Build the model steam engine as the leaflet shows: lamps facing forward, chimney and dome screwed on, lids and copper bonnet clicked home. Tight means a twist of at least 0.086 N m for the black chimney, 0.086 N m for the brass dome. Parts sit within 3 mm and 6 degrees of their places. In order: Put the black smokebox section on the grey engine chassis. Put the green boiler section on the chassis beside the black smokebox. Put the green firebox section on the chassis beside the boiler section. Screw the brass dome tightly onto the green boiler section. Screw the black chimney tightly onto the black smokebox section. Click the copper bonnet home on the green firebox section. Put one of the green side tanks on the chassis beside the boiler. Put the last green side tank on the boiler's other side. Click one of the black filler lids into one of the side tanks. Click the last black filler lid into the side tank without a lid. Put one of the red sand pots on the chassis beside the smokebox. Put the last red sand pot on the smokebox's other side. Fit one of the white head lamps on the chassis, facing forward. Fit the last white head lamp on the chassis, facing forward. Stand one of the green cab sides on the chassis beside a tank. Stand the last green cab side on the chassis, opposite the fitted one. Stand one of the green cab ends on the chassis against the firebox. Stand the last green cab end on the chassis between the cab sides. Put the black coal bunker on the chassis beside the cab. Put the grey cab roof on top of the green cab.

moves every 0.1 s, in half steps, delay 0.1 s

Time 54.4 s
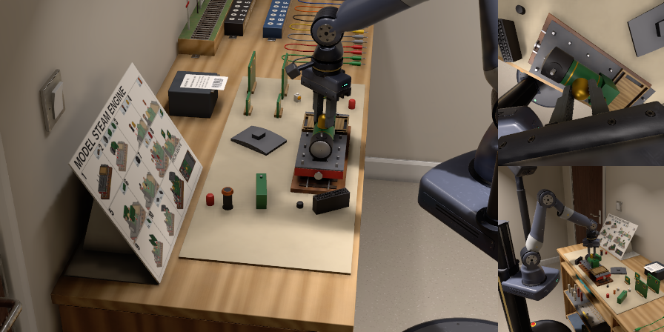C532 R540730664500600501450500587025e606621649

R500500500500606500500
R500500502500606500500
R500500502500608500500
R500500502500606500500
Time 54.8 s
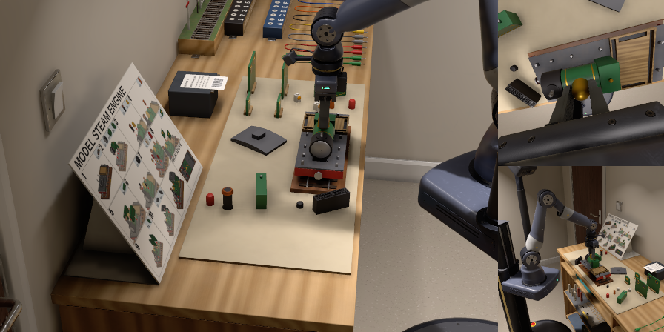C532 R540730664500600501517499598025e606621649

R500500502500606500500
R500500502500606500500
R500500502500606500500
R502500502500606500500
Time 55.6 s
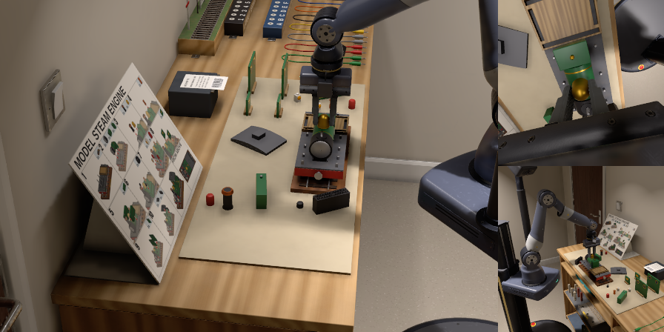C532 R540730664500600501595500470025e606621649

R502500502500608500500
R502500502500604500500
R502500502500604500500
R502500502500606500500
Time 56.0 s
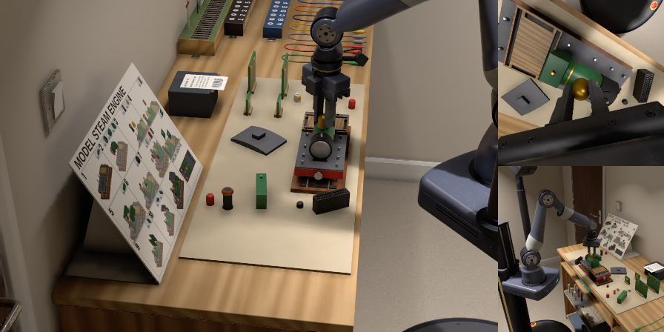C532 R540730664500600501544500410025e606621649

R502500502500600500510
R502500502500560500507
R502500500500520500500
hold
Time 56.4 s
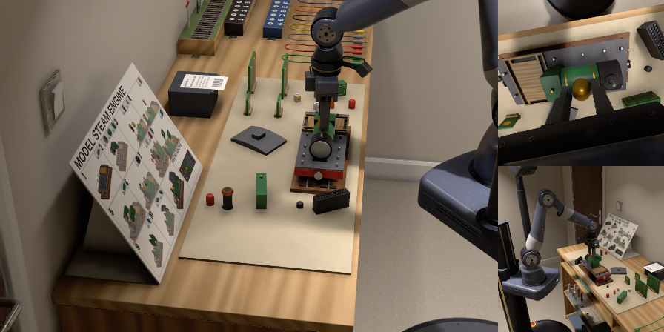C532 R540730664500600501498501400032e606621649

hold
hold
R502498502500456500500
R502498502500414500500
R502500502500398500500
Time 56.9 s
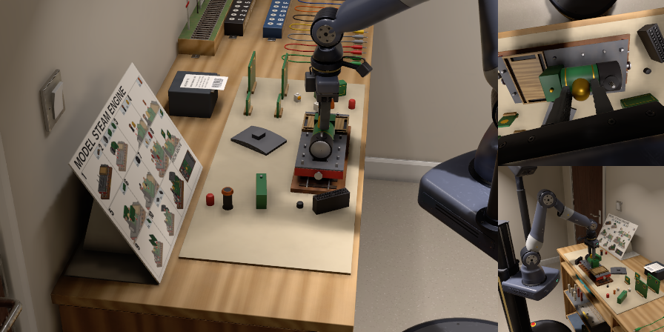C532 R540730664500600501511501401032e606621649

R502500500500396500500
R502498500498394500500
R502498500498394500500
R502500502500394500500
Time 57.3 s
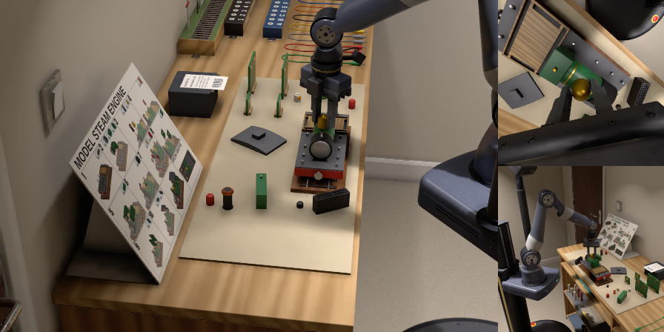C532 R540730664501600500584500446032e606621649

R502500502500392500500
R502498500500392500500
R502498500500394500500
R502498500500394500500
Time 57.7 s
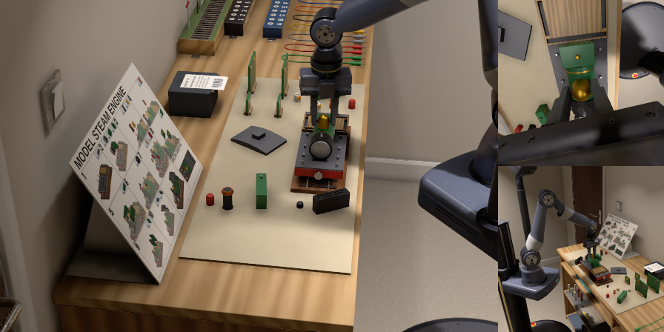C532 R540730664501600501599499513032e606621649

R502500502498394500500
R502500502498394500500
R502498502500394500500
R502498500500394500500
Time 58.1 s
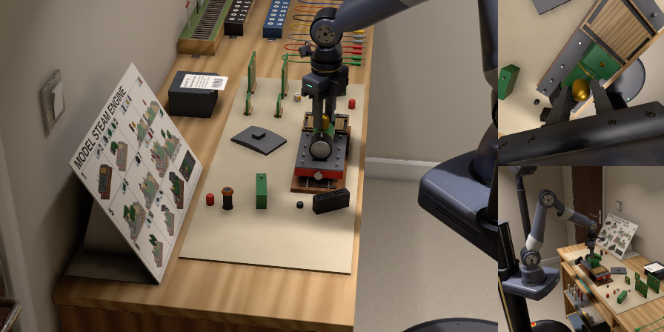C532 R540730664501600500551499586032e606621649

R502498500500394500500
R502500500500394500500
R502500502500392500500
R502500502498394500500
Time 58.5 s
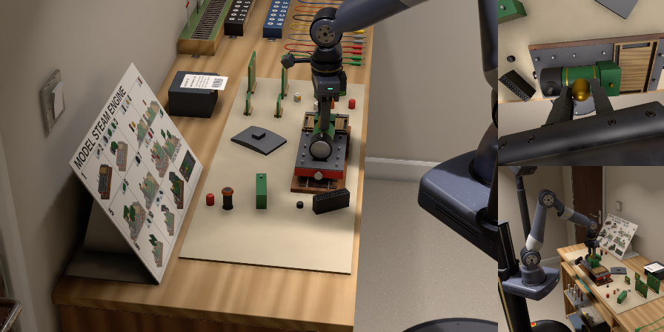C532 R540730664501600501474499596032e606621649

R502498502498394500500
R502498500500396502500
R502498500500392502500
R502498500500392500500
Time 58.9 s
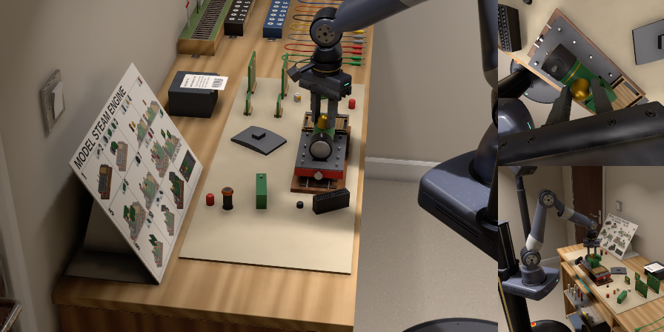C532 R540730664500600501412500548032e606621649

R502498502500396500500
R502500502500396500500
R502500502500402500500
R502498500500438500500
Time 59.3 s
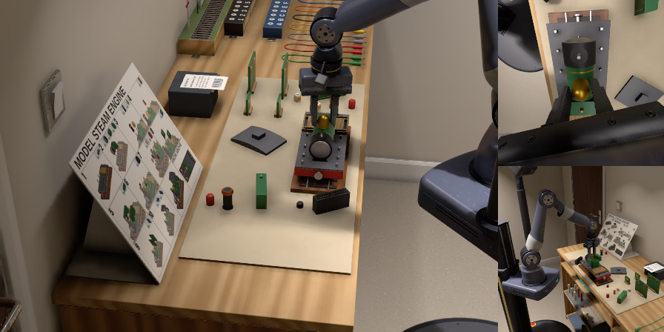C532 R540730664501600501402501480032e606621649

R502498500500478500500
hold
R502500502500500500468
hold
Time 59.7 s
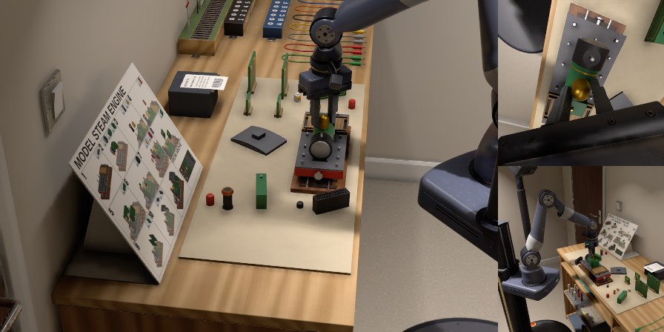C532 R540730664501600501411501454031e606621649

hold
R502498500
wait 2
R502498500500544502500
R502498500500590502500
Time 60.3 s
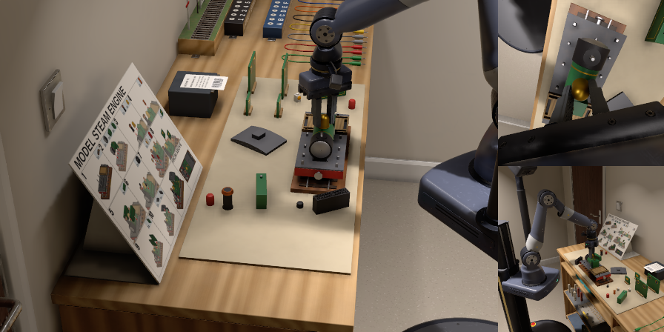C532 R540730664501600501410501457025e606621649

R502498500500606500500
R502498500500604500500
R502498500500606500500
R502498500500606500500
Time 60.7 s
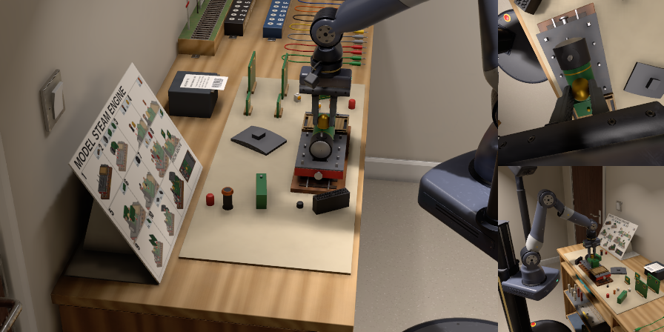C532 R540730664501600501406501534025e606621649

R500498500500608500500
R500500500500604500500
R500500500500606502500
R500500500500606502500
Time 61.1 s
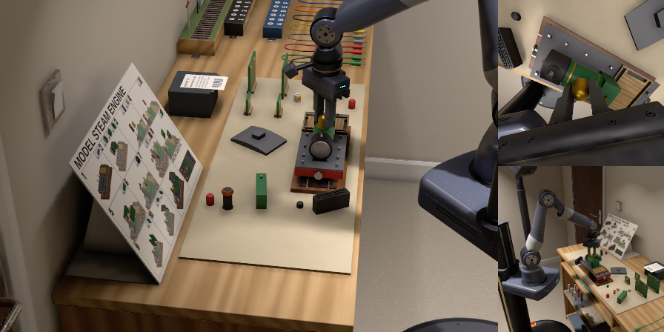C532 R540730664501600501459500591025e606621649

R500500500500606500500
R500500500500606500500
R500500502502606500500
R500500502502604500500
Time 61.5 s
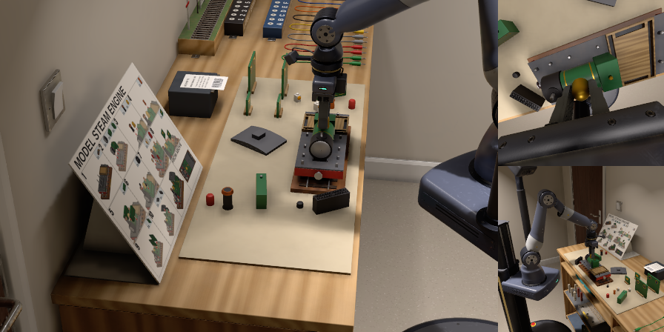C532 R540730664501600500528499596025e606621649

R500500502500604500500
R500500502500606500500
R500500502502608500500
R500500502502608500500
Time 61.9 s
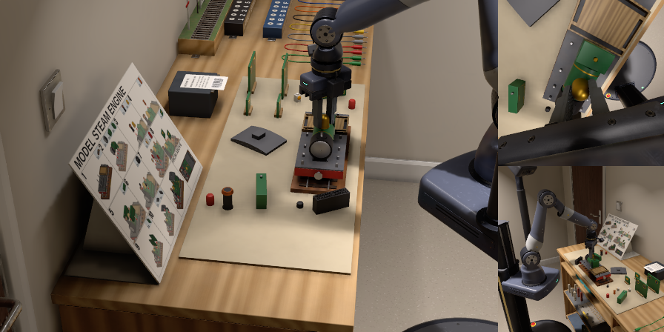C532 R540730664501600500588499548025e606621649

R500500502500604500500
R502500502500606500500
R502500502500606500500
R502500502502606500500
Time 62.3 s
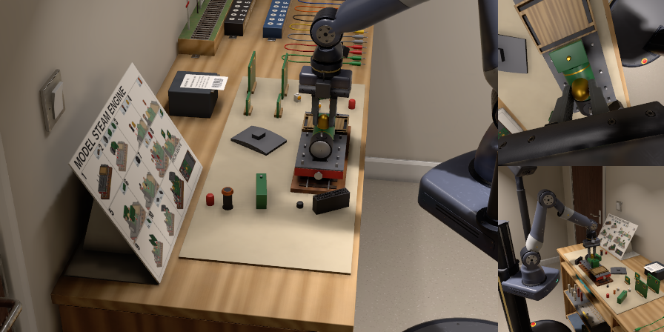C532 R540730664501600500595500469025e606621649

R502500502502606500500
R502500502500606500500
R502500502500608500500
R502500502500598500510
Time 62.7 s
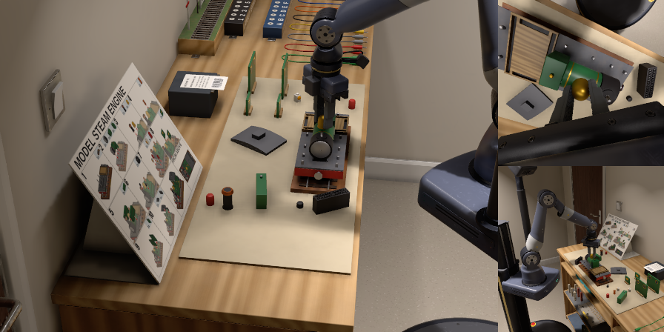C532 R540730664501600501544500410025e606621649

R502500502500562500507
hold
hold
R502498500500500500500
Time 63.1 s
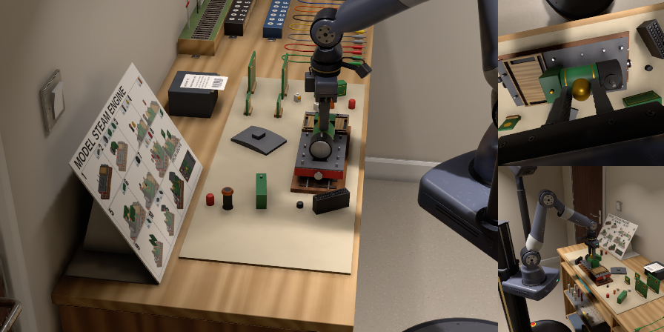C532 R540731664501600500497500400032e606621649

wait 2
R502498502500456500500
R502498502500412500500
R502500500500398500500
R502500500500394500500
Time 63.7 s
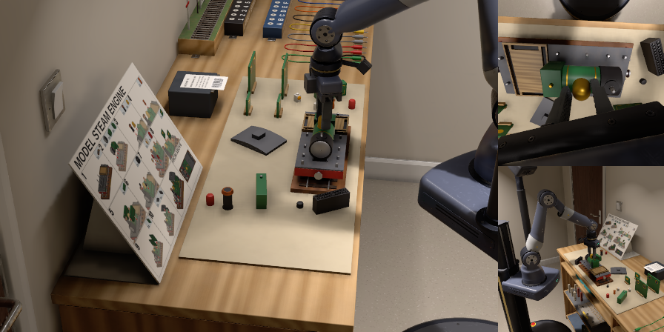C532 R540730664501600501539500408032e606621649

R502500500498394500500
R502498502498392500500
R502498502500394500500
R502498502500394502500
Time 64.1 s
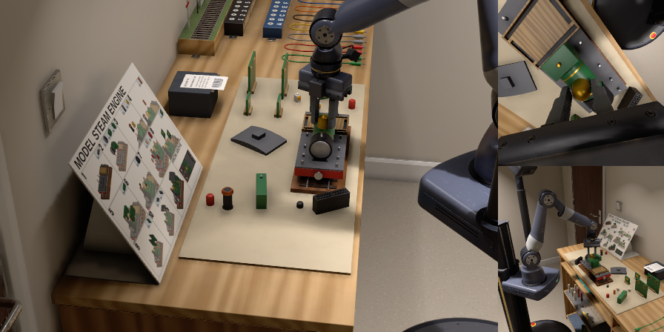C532 R540731664501600501593499464032e605621649

R502498500498392500500
R504498499500392500500
R502500500500396500500
R502500502500392500500
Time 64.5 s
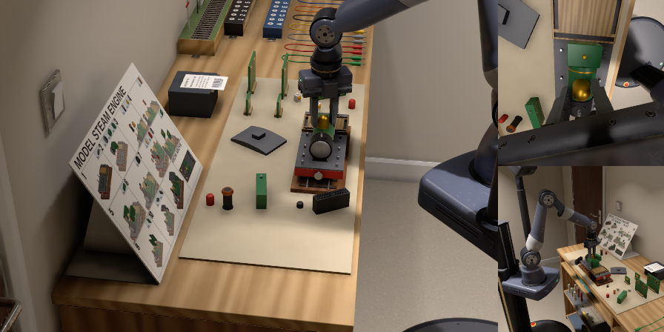C532 R540730664501600501591499542032e606621649

R502500502500394500500
R502498500498394500500
R502498500498394500500
R502500502500396500500
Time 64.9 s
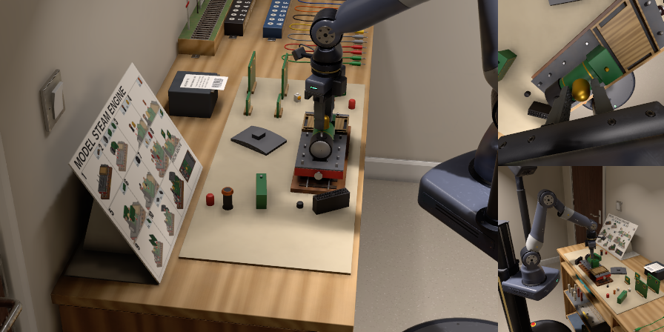C532 R540731664501600501541499591032e606621649

R502500502500394500500
R502498500500394500500
R502498500500394502500
R502498500500394500500
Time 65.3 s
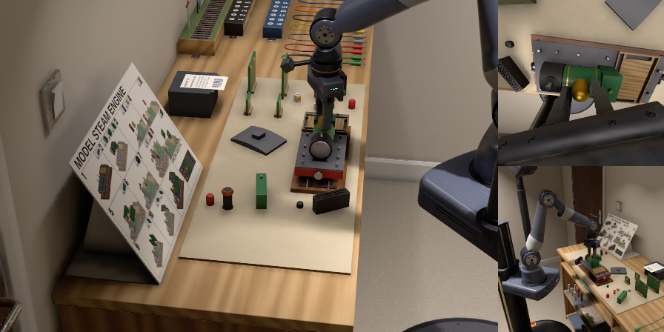C532 R540731664501600501464500593032e606621649

R502498502500396500500
R502500502498396500500
R502500502498396500500
R502498500500394500500
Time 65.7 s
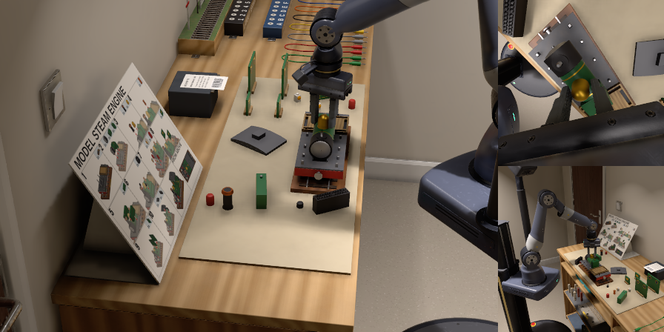C532 R540731664501600500404501529032e605621649

R502498500500394502500
R502498500500398502500
R502500502500438500500
R502500502500480500500
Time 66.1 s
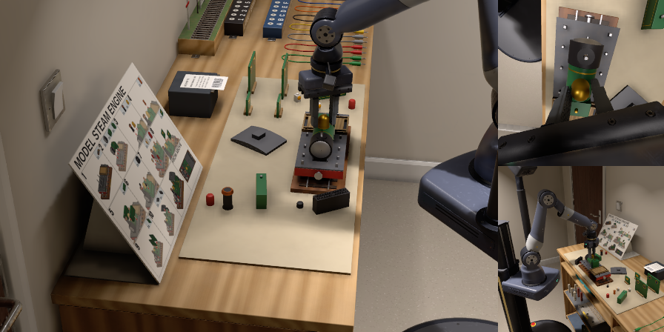C532 R540731664500600501408501461032e606621649

hold
R504498499500500500468
hold
hold
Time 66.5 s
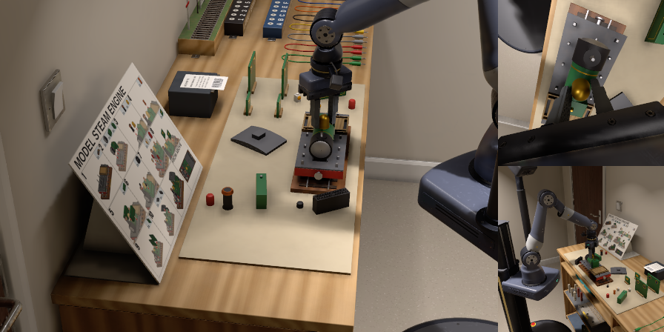C532 R540731664501600501412501453026e606621649

hold
hold
hold
R502498502500546500500
R502498502500592500500
